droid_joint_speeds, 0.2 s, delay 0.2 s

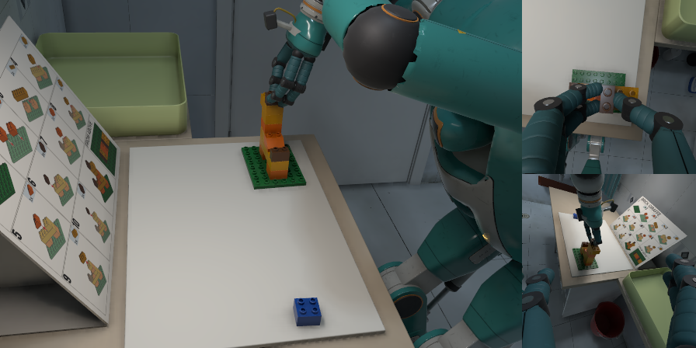R joints -5 60 87 120 -43 88 -144, 289 -392 303, 57 73 -38, 81 -40 42, 126, tips 0 -75 146, 12 74 147, -12 74 147. L joints 134 15 -72 93 -99 98 15, 416 -164 148, 38 0 -92, -2 -100 -1, 9, tips 0 12 144, 12 -15 146, -12 -15 146. Torso joints 354. Base. Camera 695 657 586, -25 -78 -58, -96 26 6

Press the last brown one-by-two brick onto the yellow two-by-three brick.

[0.00, -0.01, 0.02, 0.01, 0.01, 0.00, 0.01, 0.00, 0.000, 0.000, 0.000, 0.000, 0.000, 0.000, 0.000, 0.000, 0.000, 0.03, 0.03, 0.07, -0.04, 0.08, 0.03, -0.07, 0.92, 0.000, 0.060, 0.020, 0.000, -0.055, 0.016, 0.000, -0.055, 0.015, 0.001, 0.000, 0.000, 0.00]
